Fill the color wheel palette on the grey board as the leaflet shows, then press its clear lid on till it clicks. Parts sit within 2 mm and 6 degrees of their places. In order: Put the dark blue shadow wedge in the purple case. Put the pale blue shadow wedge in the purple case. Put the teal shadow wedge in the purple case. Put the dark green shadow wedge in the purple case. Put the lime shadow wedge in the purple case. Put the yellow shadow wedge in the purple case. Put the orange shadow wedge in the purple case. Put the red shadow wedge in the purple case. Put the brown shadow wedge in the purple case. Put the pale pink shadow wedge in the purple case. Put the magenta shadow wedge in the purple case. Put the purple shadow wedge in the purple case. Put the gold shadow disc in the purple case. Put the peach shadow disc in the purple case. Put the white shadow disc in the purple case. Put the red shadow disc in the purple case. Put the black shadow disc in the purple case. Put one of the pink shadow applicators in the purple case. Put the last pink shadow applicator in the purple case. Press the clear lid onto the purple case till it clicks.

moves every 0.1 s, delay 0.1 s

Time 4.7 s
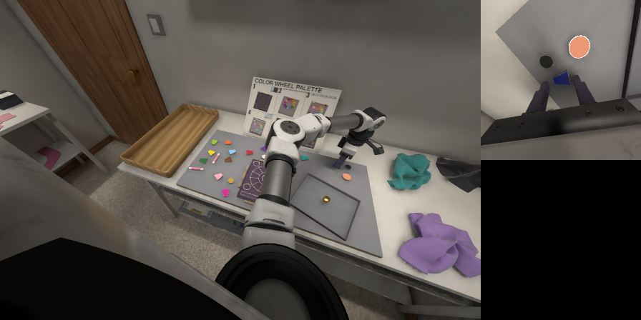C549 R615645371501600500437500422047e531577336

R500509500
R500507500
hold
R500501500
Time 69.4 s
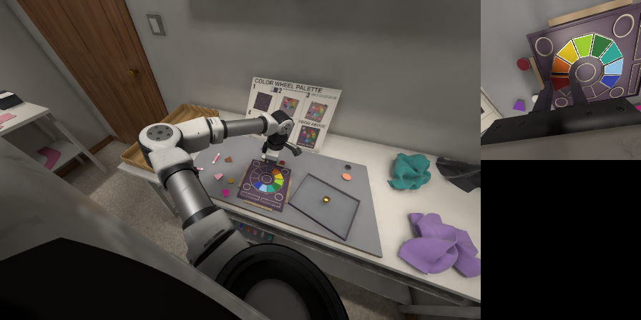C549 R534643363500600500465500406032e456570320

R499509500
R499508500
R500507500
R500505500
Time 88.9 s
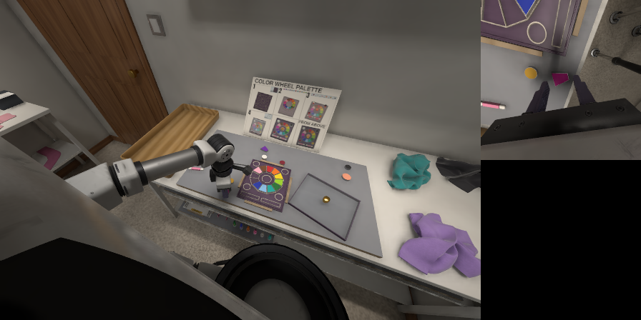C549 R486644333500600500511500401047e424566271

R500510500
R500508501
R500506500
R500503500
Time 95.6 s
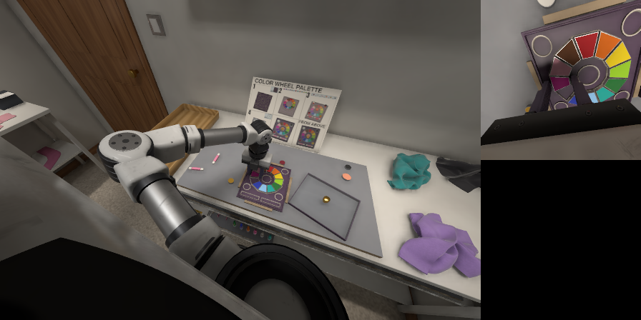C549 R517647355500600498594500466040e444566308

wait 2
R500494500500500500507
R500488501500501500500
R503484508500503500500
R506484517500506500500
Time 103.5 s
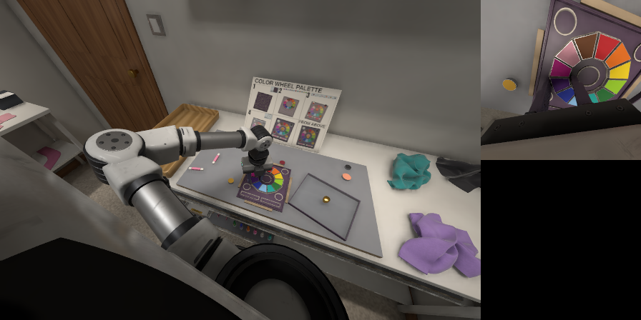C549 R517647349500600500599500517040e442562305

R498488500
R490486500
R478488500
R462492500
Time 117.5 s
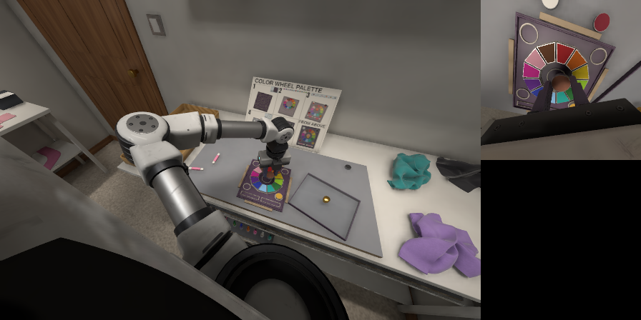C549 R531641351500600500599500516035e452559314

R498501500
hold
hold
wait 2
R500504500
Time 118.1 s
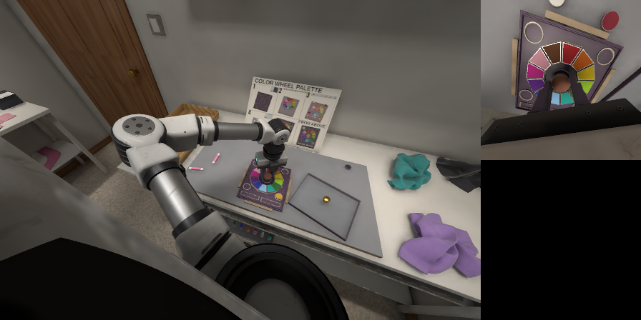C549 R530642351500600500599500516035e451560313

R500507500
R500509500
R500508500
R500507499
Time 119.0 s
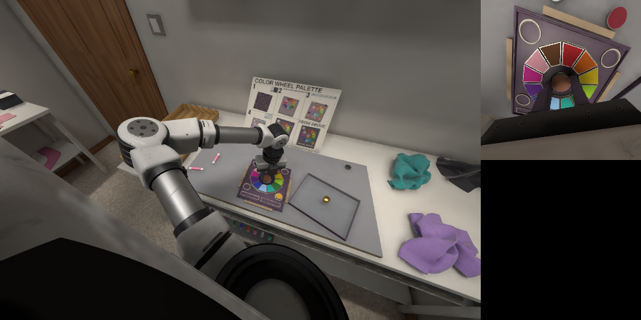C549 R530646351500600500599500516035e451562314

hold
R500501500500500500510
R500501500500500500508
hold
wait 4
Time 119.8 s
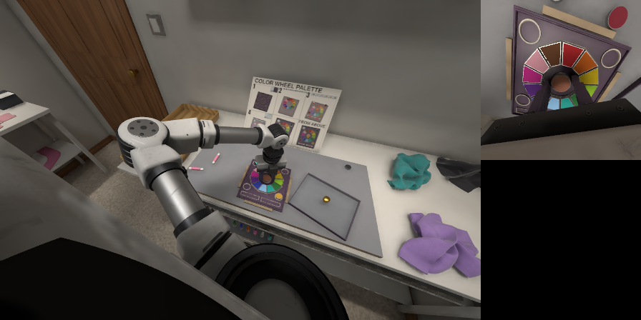C549 R530647351500600500599500516043e451562314

hold
R500494500
R500488501
R500485508500504500500
R500486518500509500500
R501490533500515500500
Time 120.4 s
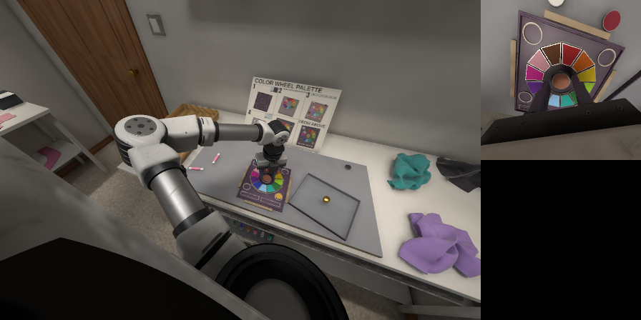C549 R530642353500600500599500513043e452560314

R502494545500520500500
R502499551500523500500
R502501550500523500500
R501505541500519500500
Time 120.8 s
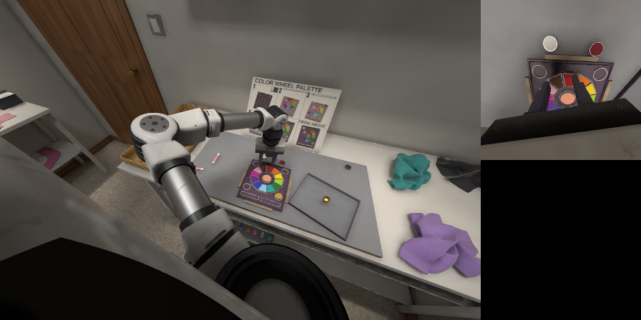C549 R530640371500600500599500484043e459564321

R501507531501515500500
R501507519501509500500
R501504510501505500500
R500502504
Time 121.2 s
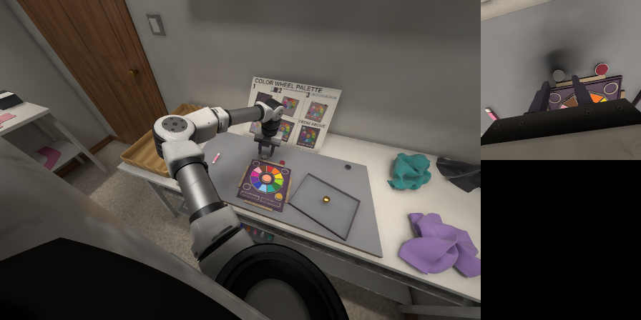C549 R531642383500600500594500466043e463567325

hold
hold
hold
hold
R500504500
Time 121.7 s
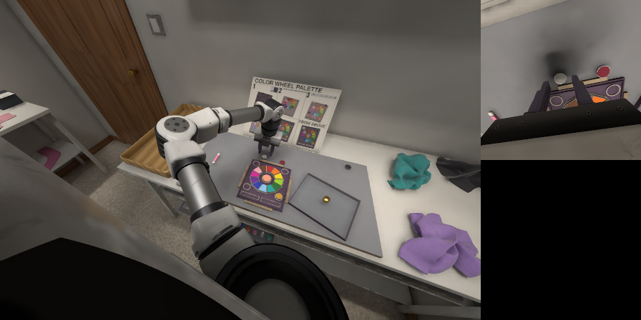C549 R531643383500600500593500464043e463568325

R499509500
R500511500
R500510500
R500508500
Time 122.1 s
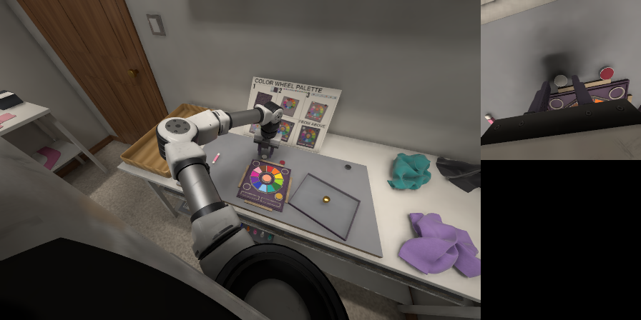C549 R531646383500600500593500464043e463569325

R500506500
R500503500
hold
hold
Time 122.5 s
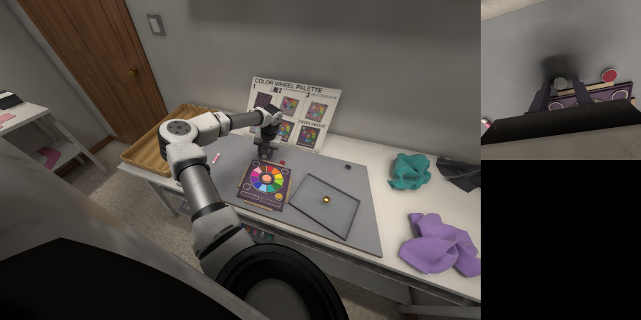C549 R531648383500600500594500465043e464570325

R500500500500500500478
hold
hold
hold
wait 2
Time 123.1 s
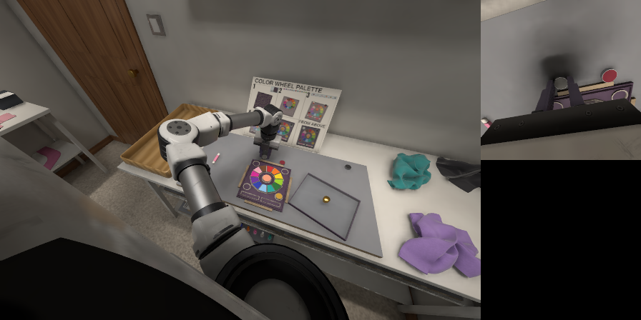C549 R531648383500600500593500465025e464570325

R500499500500500500495
R500494500
R499489499500499500500
R495485495500497500500
R491486490499493500500e489493492
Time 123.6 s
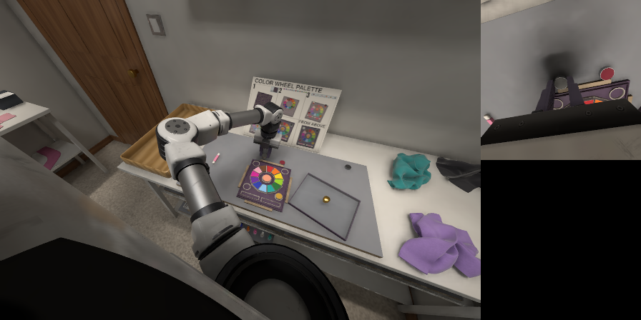C549 R530645383500600500594500465025e463569325

R484490484499488500500e482493487
R479494479500484500500e477494483
R480497480500485500500e479492483
R485500484500488500500e485495487
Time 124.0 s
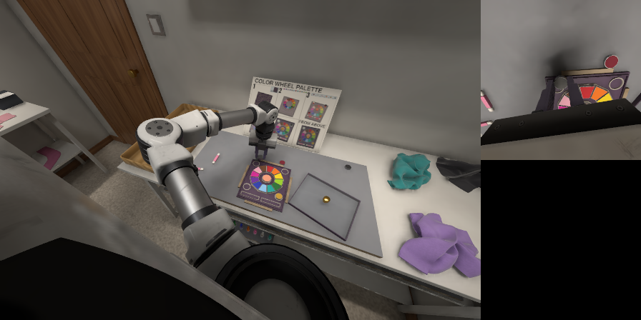C549 R518638372500600500599500484025e449562315

R491502490499493500500
R495502495500496500500
hold
hold
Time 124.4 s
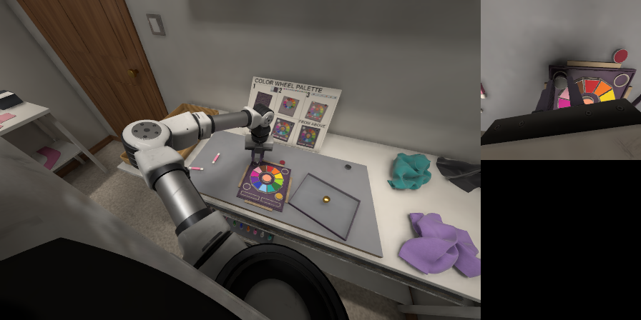C549 R520641372500600500600500493025e452564315

hold
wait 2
R500504500
R499508500
R499510500
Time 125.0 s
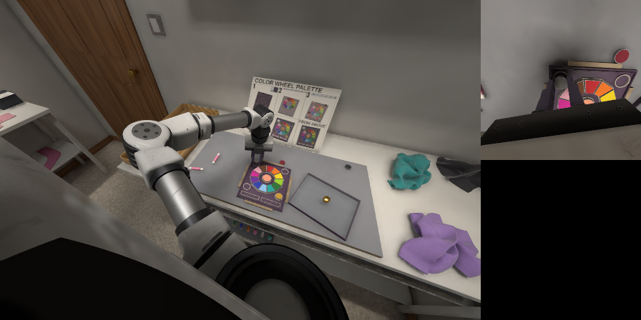C549 R520643372500600500600500493025e452565316

R500508500
R500507500
R500505501
hold
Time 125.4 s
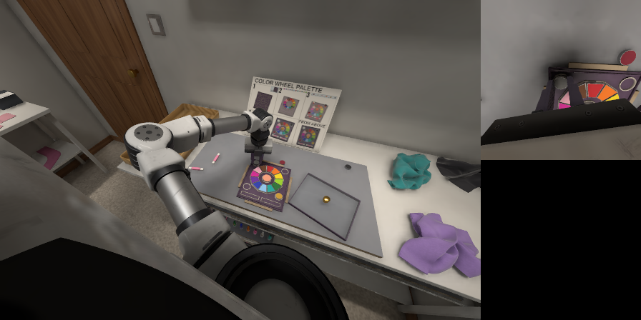C549 R520646372500600500600500493025e452566316

R500501500
hold
hold
R500501500499500500510
R500501500499500500508
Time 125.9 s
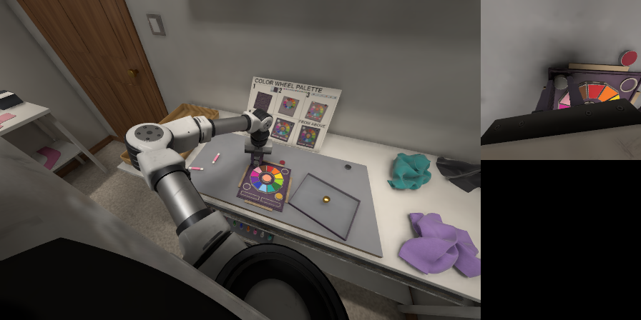C549 R520646372500600500600500493025e452567316

hold
hold
hold
hold
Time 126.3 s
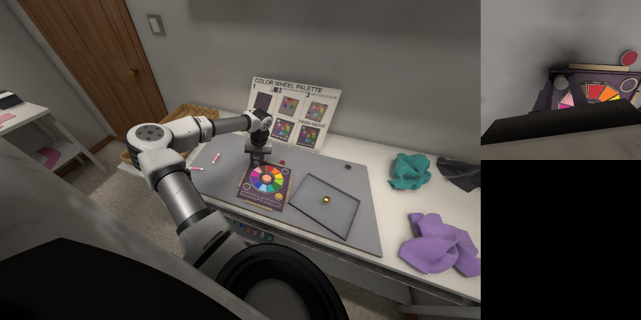C549 R520646372500600499600500493033e452567316

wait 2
R500494500500500500507
R501488500
R508485500500502500500
R518487501500505500500
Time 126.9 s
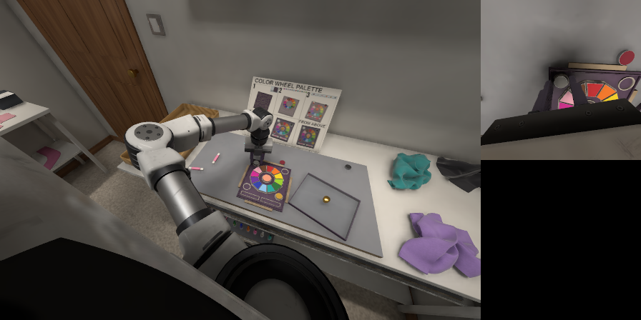C549 R515641369500600500600500491033e446562313

R532491502500509500500
R542495503500511500500
R548498502500512500500
R548501503500513500500
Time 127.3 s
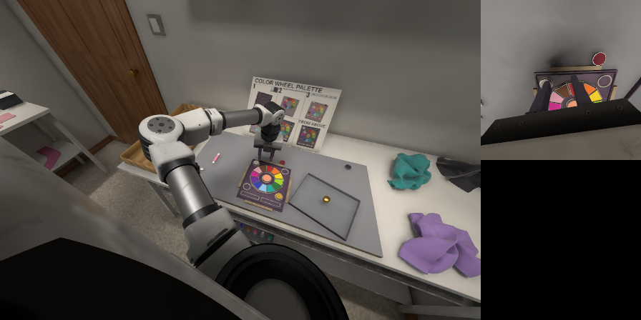C549 R532640373500600500598500482040e459564321

R540504502500511500500
R529507501500508500500
R517506501
R509504501501502500500
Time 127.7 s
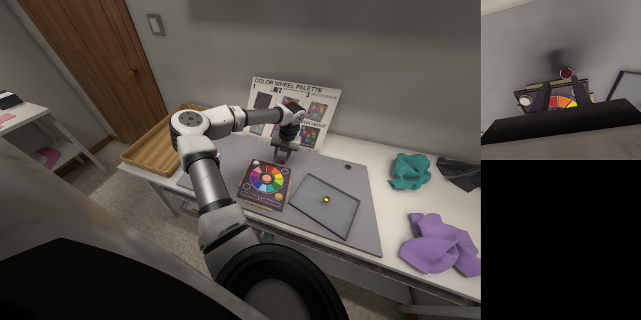C549 R545638370500600499593500464040e468564327

R504502501
hold
R500500500
hold
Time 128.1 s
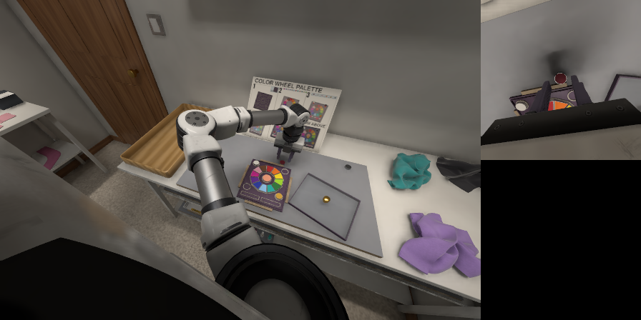C549 R551642374500600500594500465040e474567330

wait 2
R500504500
R500509500
R500511500
R500510500
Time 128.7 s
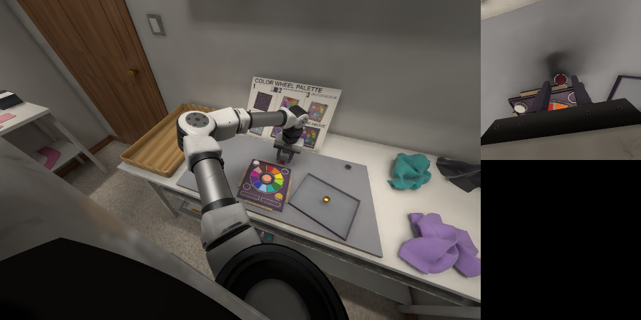C549 R551645374500600500594500465040e474568330

R500508500
R500506500
R500503500
hold
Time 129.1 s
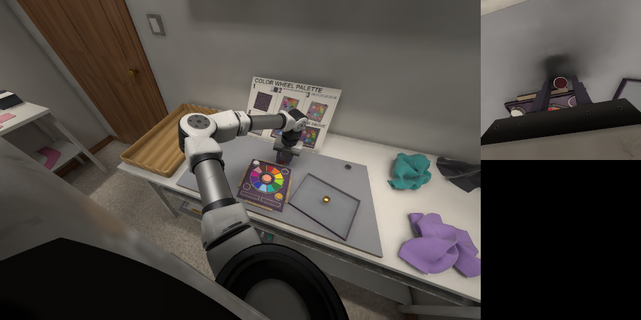C549 R551648374500600500594500465040e474570330

hold
R500500500500500500481
hold
hold
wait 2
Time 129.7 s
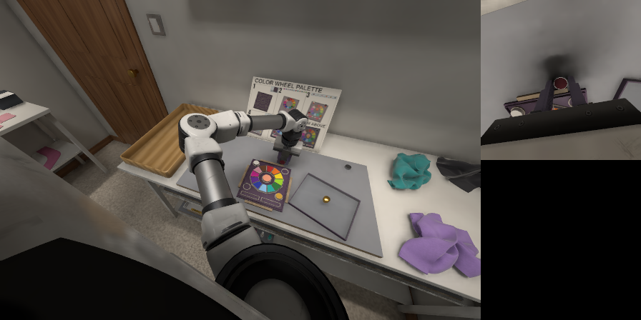C549 R551648374500600500594500465025e474570330

hold
R500499500500500500495
R500494500
R499488499
R493483495500502500500
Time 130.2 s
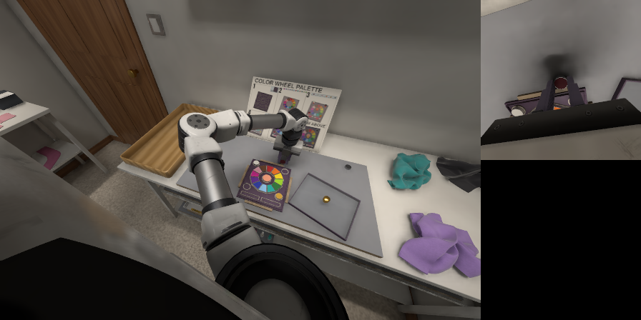C549 R546643370500600500593500464025e469566328

R486481490499503500500
R477484482499504500500
R468488475500506500500
R460493469500508500500
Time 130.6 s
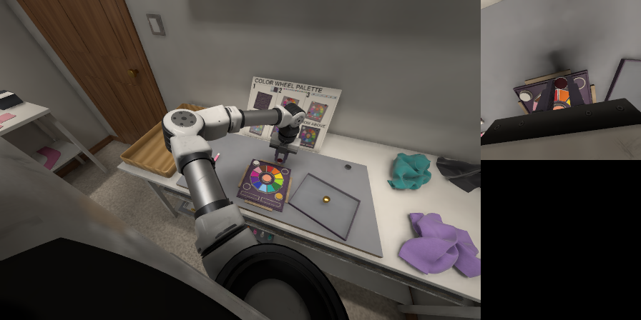C549 R544639369500600500592500460025e468565326

R456496466500508500500
R454499464499508500500e456497464
R455500464499509500500e458499461
R458502467499508500500
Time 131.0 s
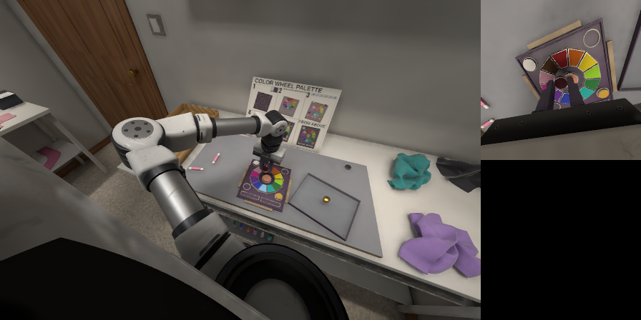C549 R525638354500600500587500450025e450561313

R462504470499507500500
R469507476499506500500
R477509483500505500500
R487508490
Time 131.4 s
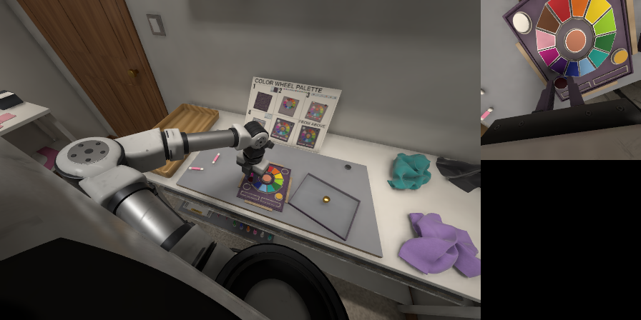C549 R511640343501600500581499441025e437561298

R493505494
hold
hold
hold
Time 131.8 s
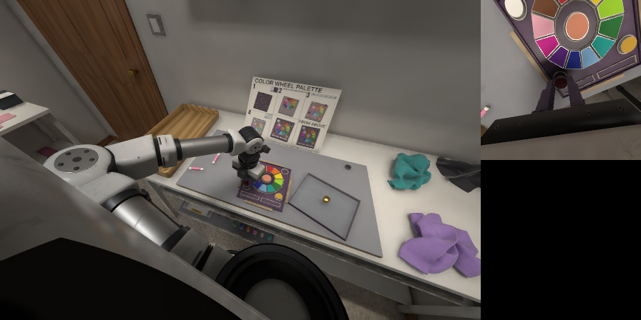C549 R508642341500600500580500440025e434562293

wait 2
R500504500
R500508500
R500510501
R499508501
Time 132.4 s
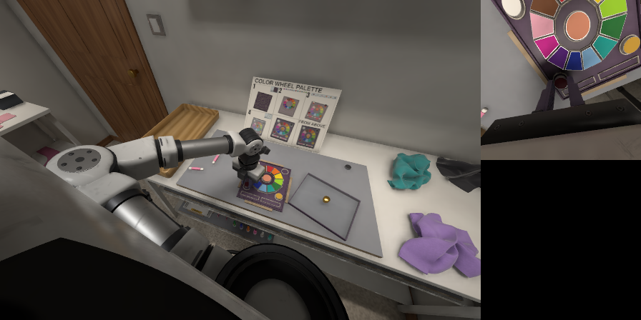C549 R508644341501600500580500440025e434563294

R499506500
R500504500
R500503500
hold
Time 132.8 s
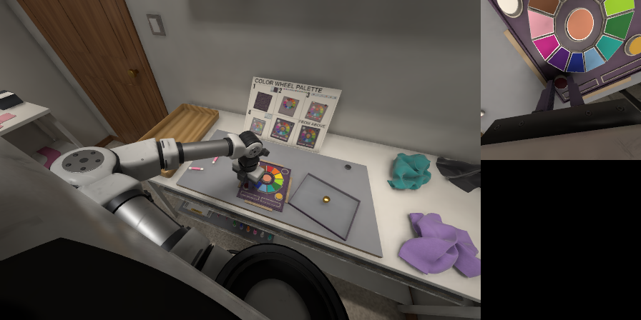C549 R508646341500600500580500440025e434564294

hold
R500501500500501501510
R500501500500501501508
R500501500500500500500
hold
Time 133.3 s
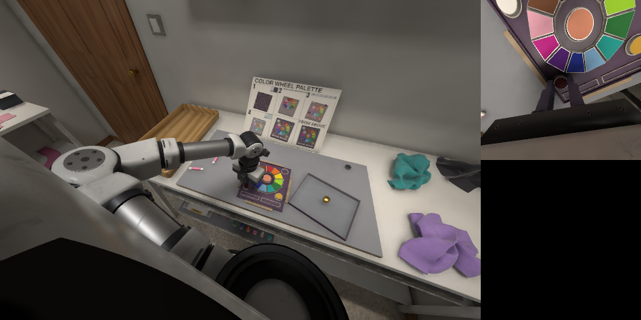C549 R508646341500600500580500440025e434564295

hold
hold
hold
hold
R500493500500500500507
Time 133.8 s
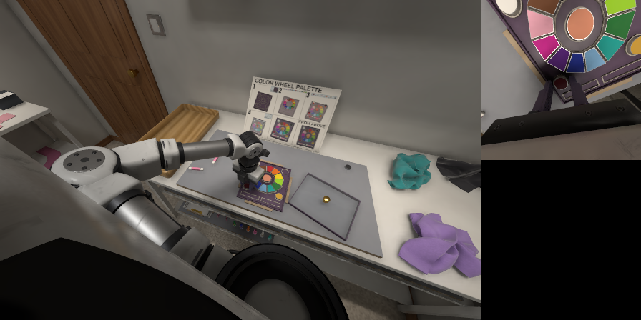C549 R508647341500600500580500440033e434564294

R502487500
R509482502
R519480504
R534482508
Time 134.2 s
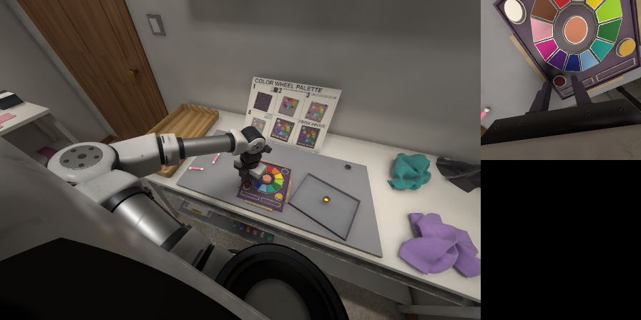C549 R511641342500600500580500440040e435562295

R547486511
R558491513
R564494514
R567497515
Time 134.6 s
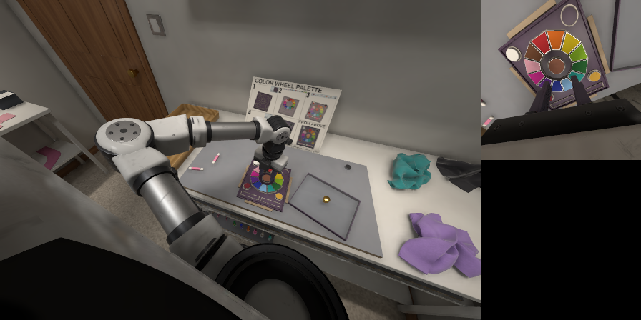C549 R531635346500600500580500440040e447559309

R567499515
R566500515500499500500
R566500515
R566500515
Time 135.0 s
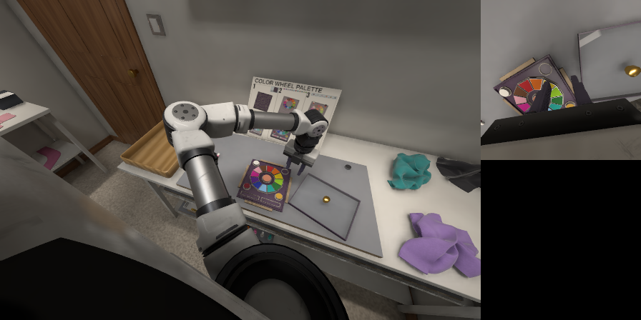C549 R562635353499600499581500441040e477561330

R566500515501500499500
R566500515
R566501515
R566502516
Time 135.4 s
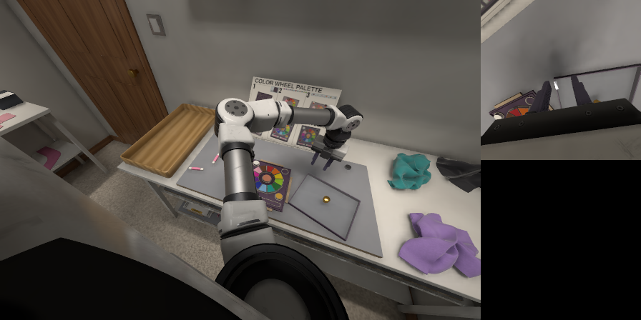C549 R587635359499600500581500441040e497563336

R565504516
R561508515
R555513513501499500500
R543515511
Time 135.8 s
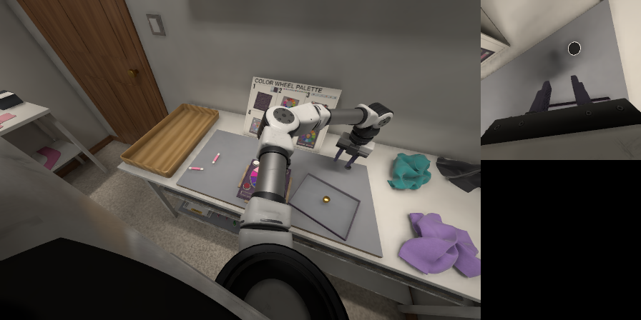C549 R613637365499600499581500441040e525568336

R531514509
R518511507
R509507504
R503503502
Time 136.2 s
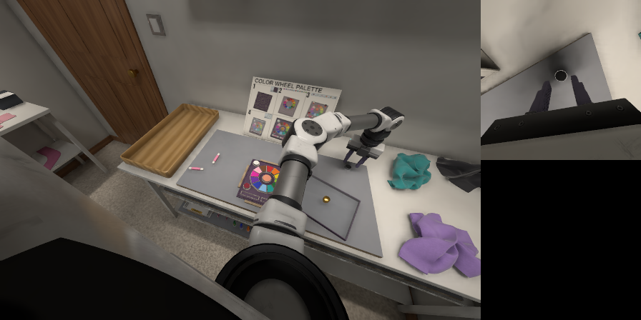C549 R625642368499600500581501442040e543574332

hold
hold
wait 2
R500505501
R500509501
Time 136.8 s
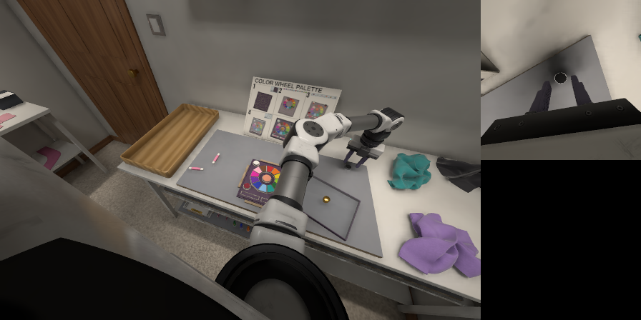C549 R626642368499600500581501442040e543574332

R500511500
R500510500
R500508500
R500506500
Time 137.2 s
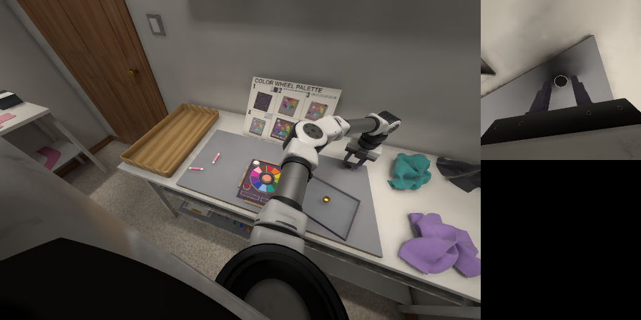C549 R626646368499600500581501442040e544576332

R500503500
hold
hold
R500500500500500500481
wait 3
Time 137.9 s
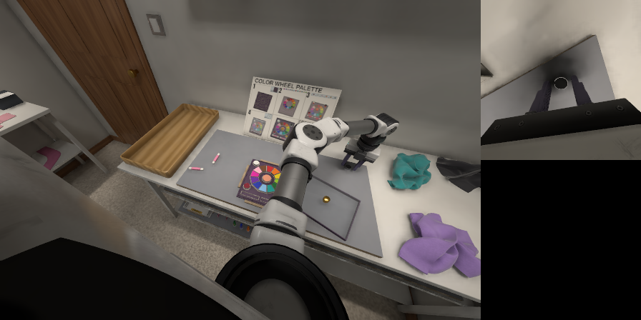C549 R626648368499600500581501442040e544577332

hold
hold
hold
R500494500
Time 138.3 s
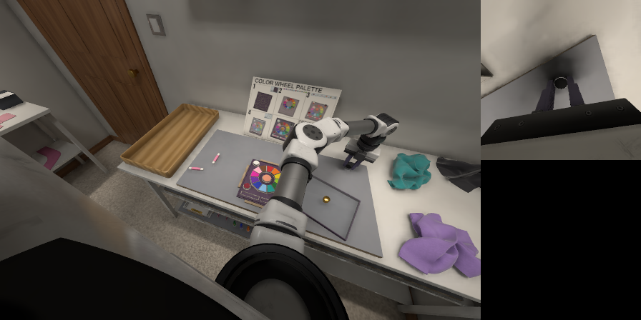C549 R626648368499600500581501442025e544577332

R498488500500500500495
R491481499
R481479498
R467480497
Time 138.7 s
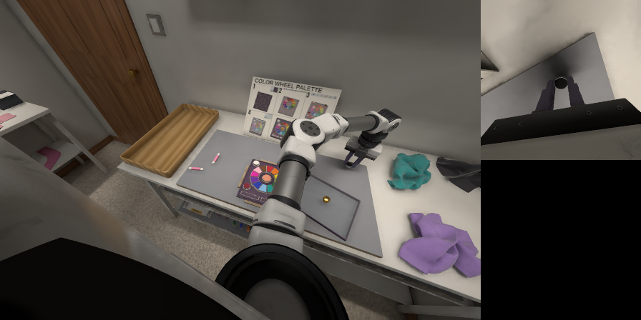C549 R623642368500600501581501442025e541575332

R454485496499501500500
R443490495
R437494494e435491507
R435497493
